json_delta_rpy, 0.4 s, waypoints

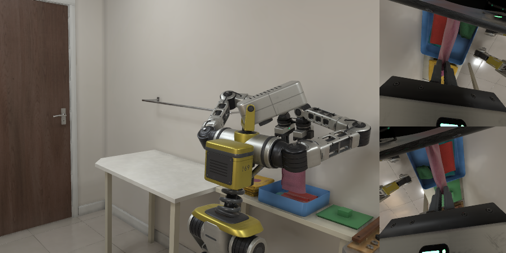R 422 -61 292, 24 0 -97, 97 -1 24, 7. L 423 41 293, 24 0 -97, -97 1 -24, 8. Base. Camera -1080 -842 649, 68 72 -16, 73 -68 4

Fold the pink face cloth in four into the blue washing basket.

{"right": {"position": {"x": -0.4, "y": -3.5, "z": -23.6}, "rotation": {"roll": -0.1, "pitch": 5.5, "yaw": -0.1}, "grip": 0.05}, "left": {"position": {"x": 0.0, "y": -2.5, "z": -23.8}, "rotation": {"roll": -0.1, "pitch": 5.8, "yaw": -0.5}, "grip": 0.05}, "base": {"forward": 0.0, "left": 0.1, "turn_left": 0.0}}
